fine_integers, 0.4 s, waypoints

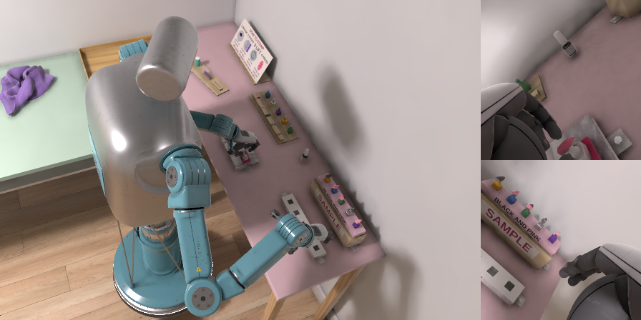R 364 -436 1003, 0 0 -100, 100 0 0, 96, tips 15 -12 123, 24 105 124, 6 106 125. L 384 51 851, 0 -1 -100, -100 -7 0, 12, tips 18 -28 106, 17 -66 108, 6 -43 74. Base. Camera -157 -846 2213, 30 51 -80, 91 -40 9
36385,-43562,100325,22210,22214,-15,9600,1509,-1200,12308,2376,10537,12435,616,10632,12533,38444,5099,85145,22897,-21399,193,1162,1751,-2804,10643,1736,-6590,10771,636,-4341,7410,0,0,0

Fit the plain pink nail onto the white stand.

36385,-43561,100324,22210,22214,-14,9600,1500,-1198,12309,2322,10564,12425,554,10633,12532,38293,5112,86397,22858,-21361,86,1138,1741,-2782,10644,1722,-6579,10761,633,-4390,7333,-17,-1,2
